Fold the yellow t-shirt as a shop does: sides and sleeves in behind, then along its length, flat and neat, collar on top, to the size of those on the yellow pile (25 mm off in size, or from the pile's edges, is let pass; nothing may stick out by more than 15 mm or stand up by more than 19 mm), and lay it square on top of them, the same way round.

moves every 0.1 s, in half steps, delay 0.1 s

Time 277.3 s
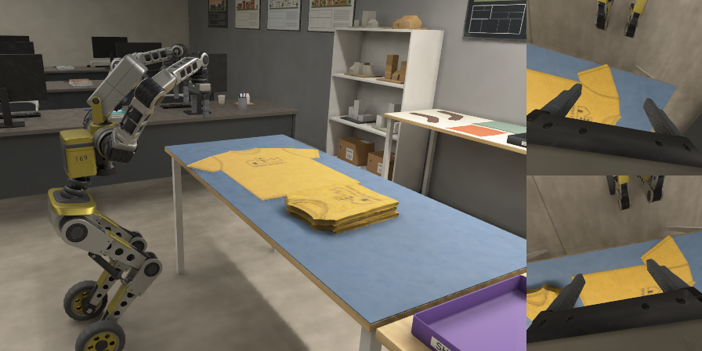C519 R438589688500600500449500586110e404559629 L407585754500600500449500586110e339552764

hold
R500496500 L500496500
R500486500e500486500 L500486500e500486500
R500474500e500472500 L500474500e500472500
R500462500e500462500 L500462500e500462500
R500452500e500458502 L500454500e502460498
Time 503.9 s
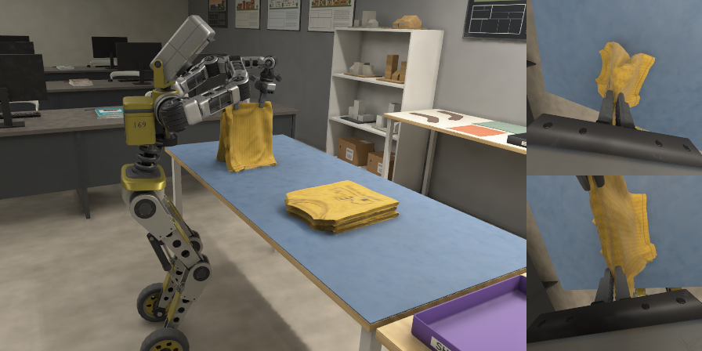C519 R470593760501597523550519416006e478559679 L498593777480597510550519416007e439548785

R505452490496500498500 L507452491498500500500e507482477
R507456489e487462495 L507456489496500498500e506482479
R509458487498500498500 L507458487e505478474
R510460485 L508462485498500500500e507478471
R508464485496500500500e488472495 L510464485498500500500e509482471
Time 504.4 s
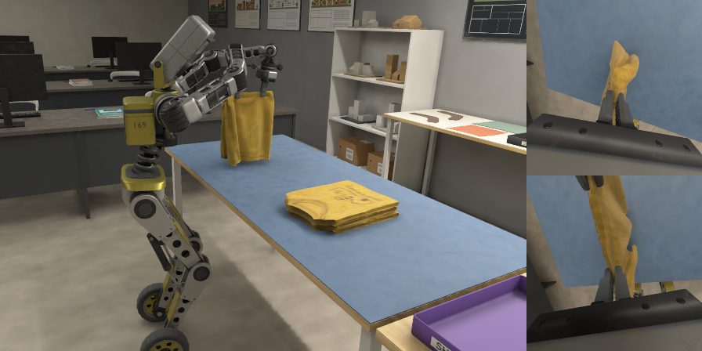C519 R472580757503598520550516415006e474550678 L500580774481598508551516415007e440542779

R510466485e487468493 L510466485498500498500e511490475
R507470487498500498500 L508468485498500498500e510492477
R507472487498500498500 L507472487498500500500e509492473
R507476487 L507476489498500500500e507488471
R505480488498500500500 L507480491498500498500e505486472
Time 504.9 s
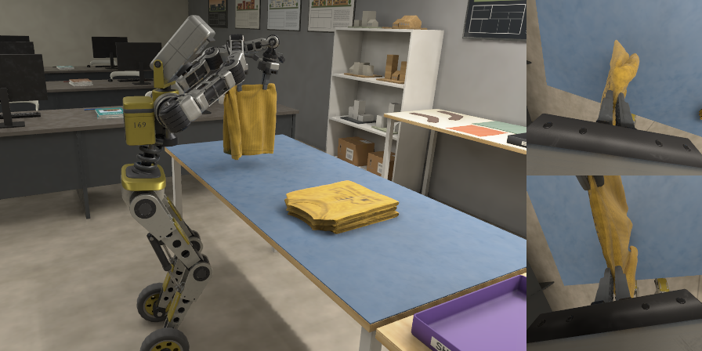C519 R474571753504598518551514415006e471544676 L502571770482598506551514415007e443538771

R505482490498500498500e490484499 L505482490e503486476
R502488496e490486499 L503490494e501492486
Le500498496
hold
hold
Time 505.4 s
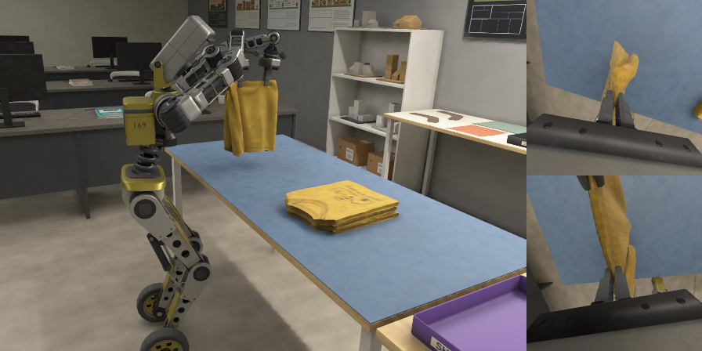C519 R475567752505598517551512415006e470541676 L503568768483599505551513415007e444536766

hold
hold
hold
hold
hold
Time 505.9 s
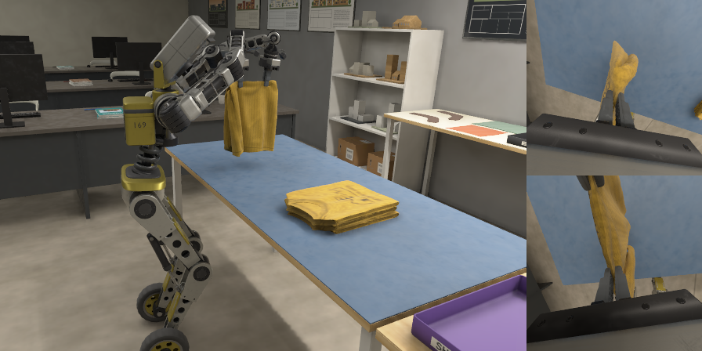C519 R475568752505598517551512415006e470541676 L503568768483598505551513415007e444536766

hold
hold
hold
hold
hold
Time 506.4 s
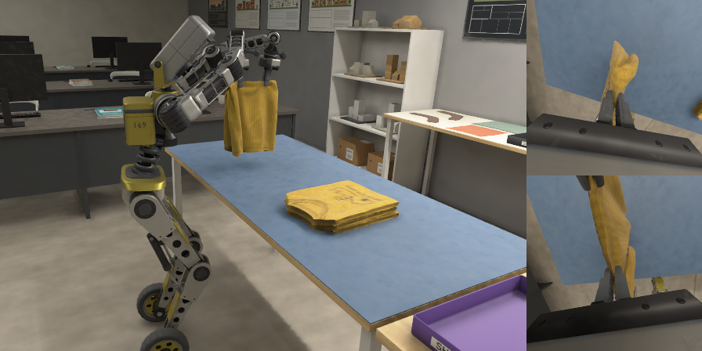C519 R475568752505598517551512415006e470541676 L503568768483598505551513415007e444536766

hold
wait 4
R503498494498496500500 L500496498498496500500
R505496488498492500500 L500494498498492500500
R508494485498488500500 L500494496498488498500
R510494483496486498500 L502494496498486498500e499494494
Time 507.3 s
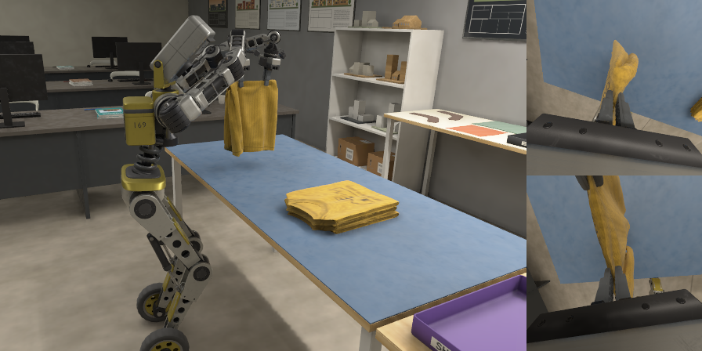C519 R476567750504599516554512417006e470541675 L503567768484599503554512417007e444536766

R510492481496484498500e503488486 L500492496496486498500
R512490479496484498500e502484482 L501490494496484498500
R512490477496482498500 L499490492496482498500
R513492475496480498500 L499490492496480498500
R517490474498478498500 L499490492496478498500
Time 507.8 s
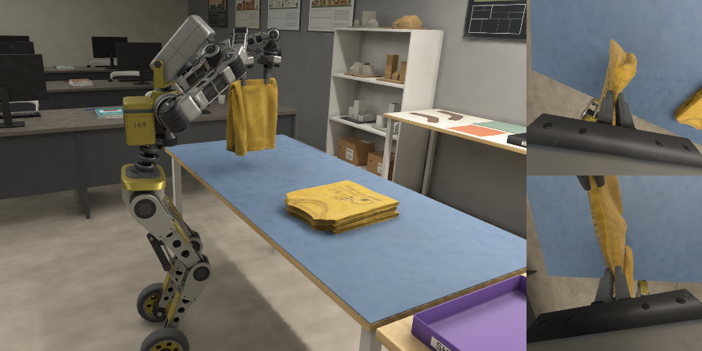C519 R479565745504599514567507426006e472539671 L503565766486599498567508426007e443535765

R517490472496478498500 L499490490496478498500
R518488468496478496500e509490477 L498490486496476496500
R518488468496476496500e505484470 L496488485496474496500
R518488466496474496500e507488471 L496486483498474496500
R520488466496474496500e513494473 L496488481498474496500
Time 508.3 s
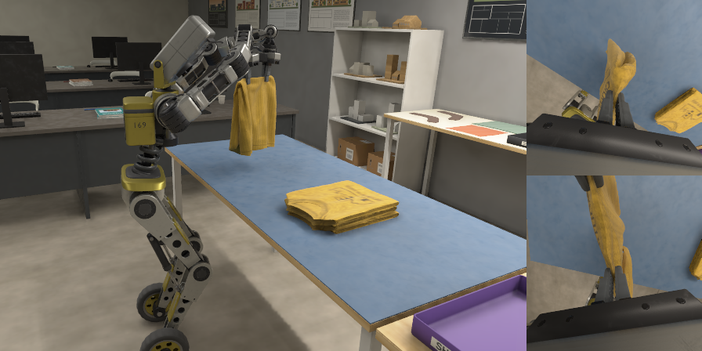C519 R484562736505599512581503442006e475537665 L503562763490599492582503443006e441533767

R522488466496474498500e513496473 L496490479496474496500
R522490466498474498500e509492469 L494490479496474496500
R520490464498472496500e506488464 L492490477498474496500
R518488462498472496500 L491488475498474496500
R516488461498474496500 L487488472498474496500
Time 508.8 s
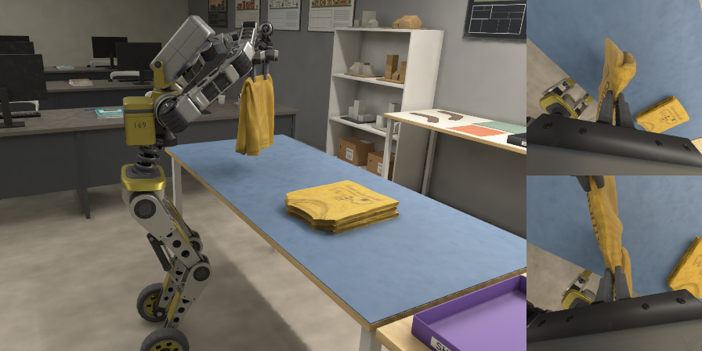C519 R489559727506599511594499465006e478534656 L501559757497599489593499464006e436529768

R516490461498474496500e508492463 L487490470498474496500e472476499
R514490461498474496500e502486460 L485490468498474496500
R510490459498476496500e504490460 L484490464498474496500
R508492461498476496500e506496462 L482490464498474496500e476486503
R508492461498476496500e502494462 L482492464498476498500e479492508
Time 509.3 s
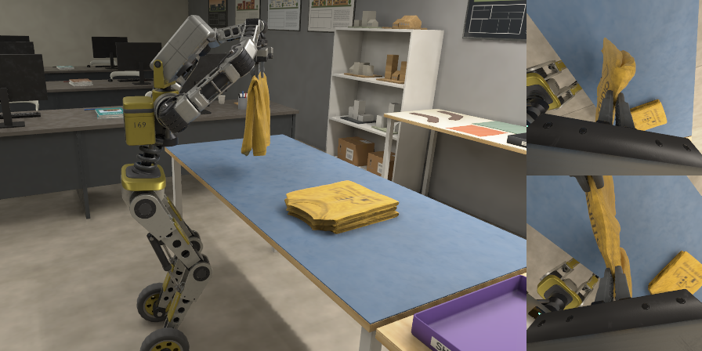C519 R493556716507599512599494488006e480532646 L497556748504599488599495488006e428523769

R506492462498476498500e498490462 L480492464500478498500e479490504
R504492462500478498500e500494462 L480492464500478496500
R504492464500480498500 L480492464498480496500
R504492466500482498500 L480492464498480498500e488494501
R501494468500482498500 L482494466500482498500e490494499
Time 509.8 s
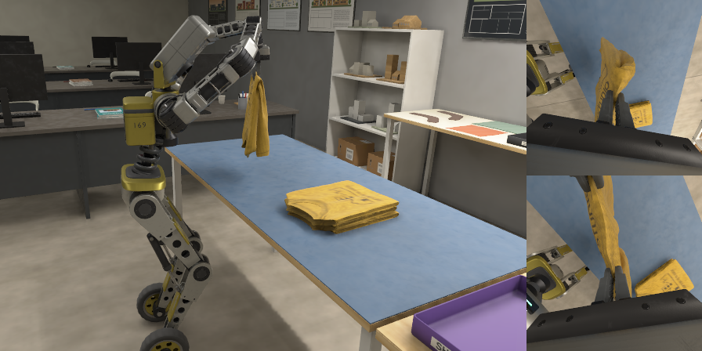C519 R495554706507599513599492509006e481531635 L492554738509599489599492509006e422520769

R501496470500482498500e497498468 L483496468500484498500e488490495
R499496472500484498500e493492471 L483494468500484498500e492492495
R499494474500486498500e493494473 L483494470500486500500e498498500
R501496476500488498500 L485496474500488500500
R500498480500490500500 L488498477500488500500
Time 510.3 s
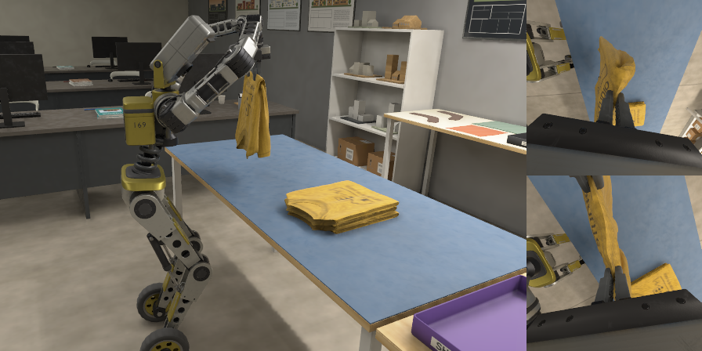C519 R495553698507599515597490523006e480530627 L487553730512599491597490523006e420518768

R498498482500490500500 L488498479500490498500
R499498486500492500500 L492498483500492498500
R499498492 L495498491
R500500498498498500500
R500500500
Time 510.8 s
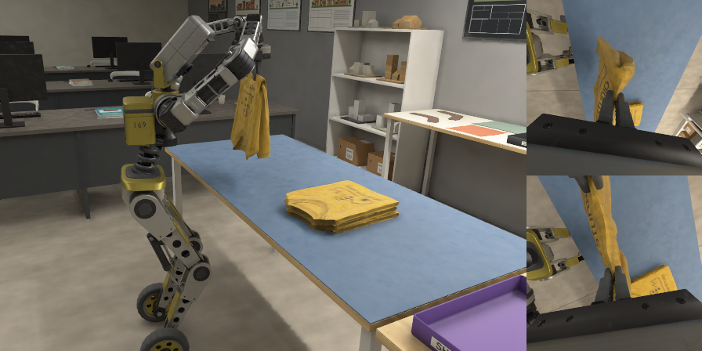C519 R495553694506599515595490529006e481531623 L485553725514599492595489530006e418516766

hold
hold
hold
hold
hold
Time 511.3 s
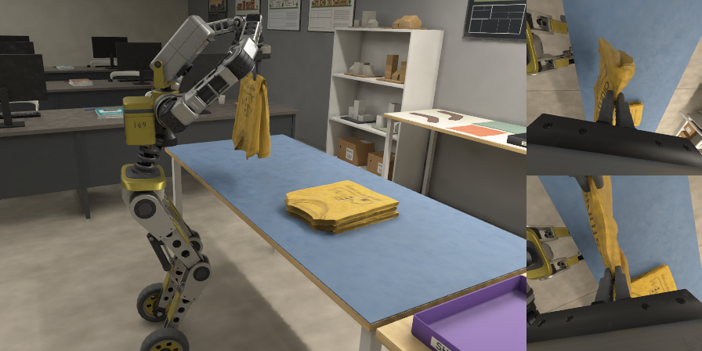C519 R495553694506599514595490530006e481531623 L485553726514599492595489529006e418516766

hold
hold
hold
hold
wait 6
B498500505
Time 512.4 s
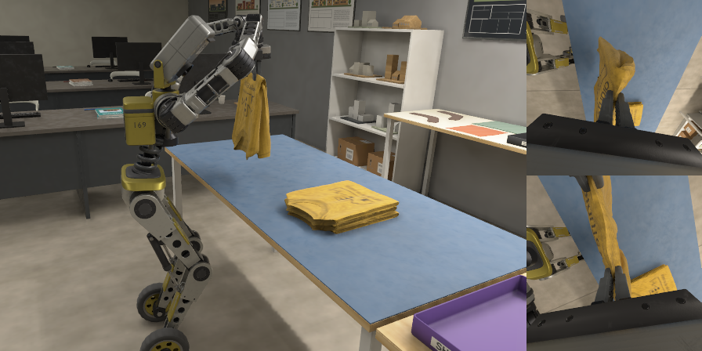C519 R495553694506599515595490530006e481531623 L485553726514599492595489529006e418517766

B492500519
B484499537
R496498502 B478499549
R496498502 L494498501 B477499551
B481500544
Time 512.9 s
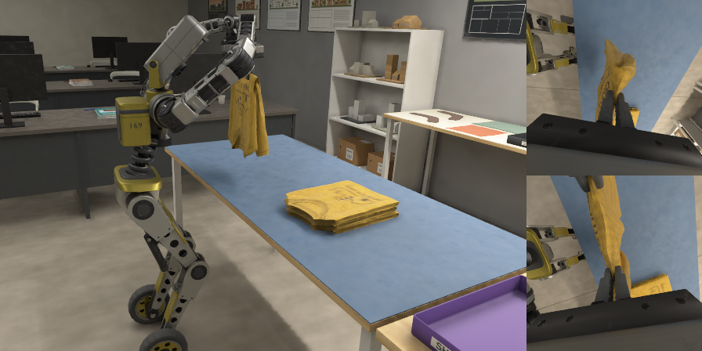C519 R485553703504599515591490541006e480531629 L472553733515599493591489540006e404517766

L502500500 B489500528
hold
R504500498 L506500499
hold
hold
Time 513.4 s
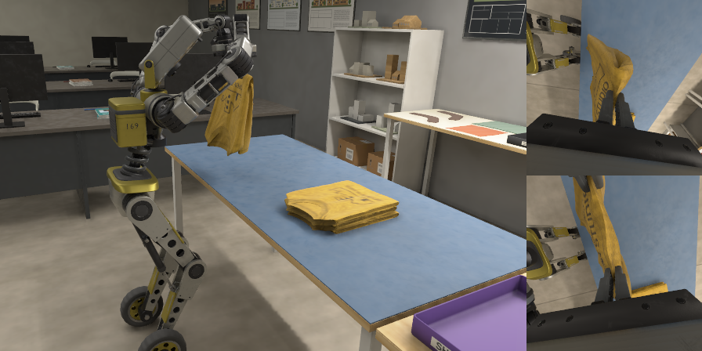C519 R480553708503599515588490547006e479531635 L465553737515599494588489546006e391517765

hold
hold
hold
hold
hold
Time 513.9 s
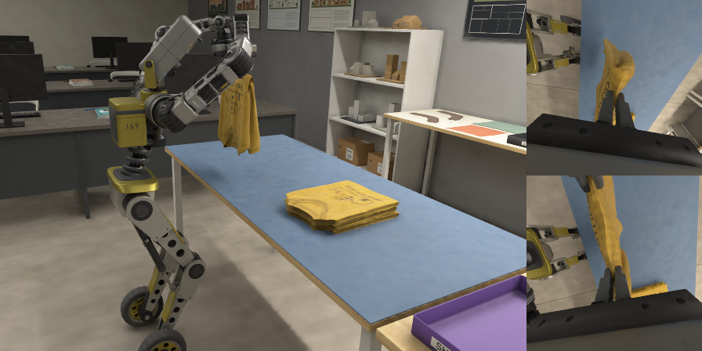C519 R480553708503599515588490547006e479531635 L465553737515599494588489546006e391517765

hold
hold
hold
R506500503500500498500 L506500503
R513500507 L513500507500500498500
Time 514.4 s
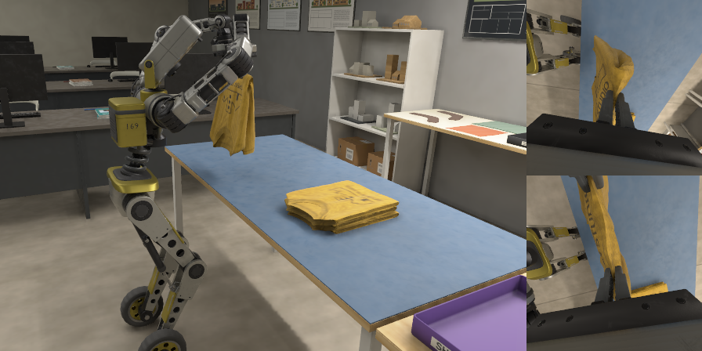C519 R480553708504599515588489547006e479531635 L465553737515599494588489546006e391517765

R519502510502500496500 L519500510502500496500
R521502510 L521500512
R523500510502500496500 L521500510502500496500
R525500513502500496500 L523502512502498496500
R527502515503500494500 L527502515503498494500
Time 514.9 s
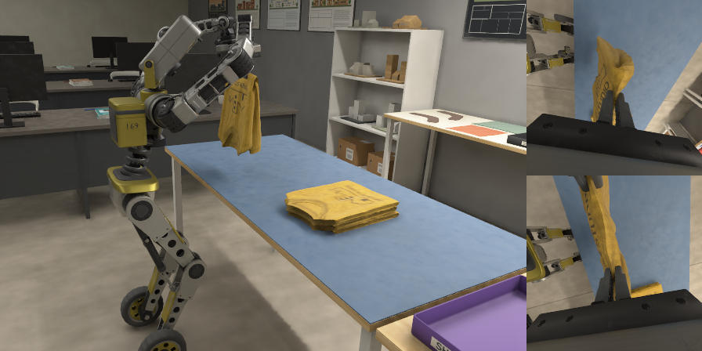C519 R486553711507598517588486546006e480532637 L470553740518598496588486546006e394517764

R529502515503500494500 L529502515503500494500
R528502517503500494500 L530502517503500494500
R530504517505498494500 L530504517503498494500
R534506518505498494500 L532506518503498492500
R536506518503500492500 L534506518503500492500
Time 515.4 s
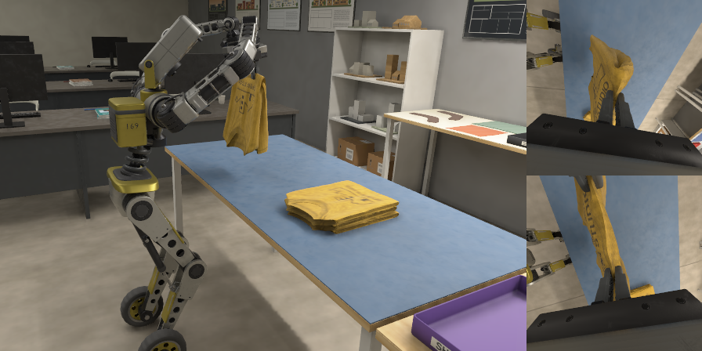C519 R494554715511597520587481546006e480533640 L478554744523597499586481546006e398519764

R536506520503500492500 L536506520505500492500
R538506520505500492500 L538506520505498492500
R540508520505500490500 L540508520503498492500
R540508520505500490500 L540508522505500492500
R542510523505500490500 L542508525505500490500
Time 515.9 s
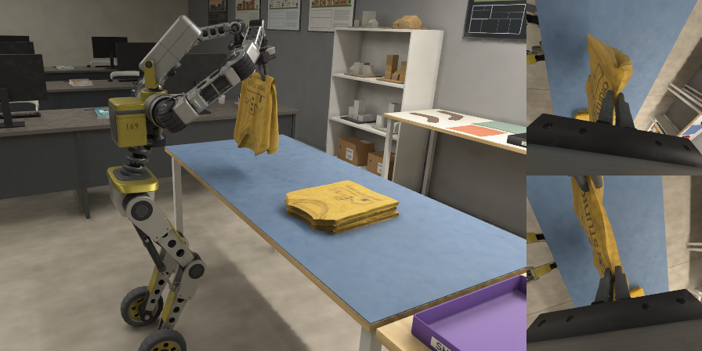C519 R504556721518596523585473545006e481535644 L489556750529596502585473546006e404521763

R546510525505500490500 L546510523505500488500
R551512528505500488500 L552514526505500488500
R555516530505500488500 L555514530505500488500
R555518530507500489500 L555518530507500487500
R553520530507500487500 L555520528507498487500
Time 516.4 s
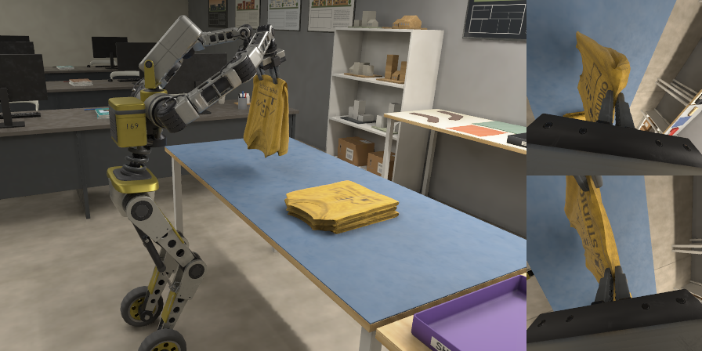C519 R518560728526592528582463544006e482538650 L502560757538592506582463544006e411526763

R550522525507500487500 L550522525505498488500
R544526523505498488500 L544526525505500490500
R534528518505500492500 L532528520505500492500
R521532512503500494500 L521532510503500494500
R504540500 L504540500
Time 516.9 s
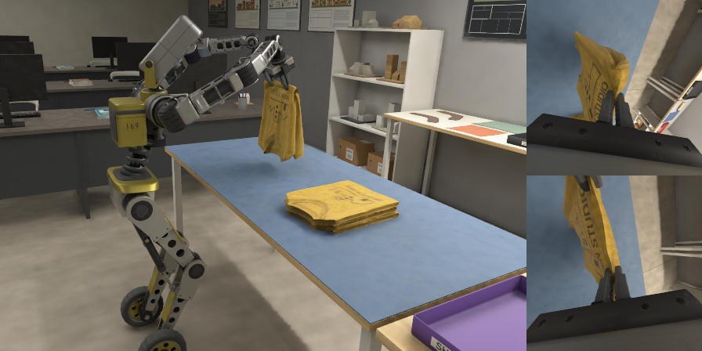C519 R529567735534588532578454542006e484543654 L514567764546588511578454542006e418532763

R491548493500500500500e513510473 L490548495e484494514
R481550490500500504500 L481550492500500500500
R475548487 L475550487500500502500
R470544483498500504500 L469544485498500504500e483504528
R464540480498500504500 L464538480498500504500e481504528
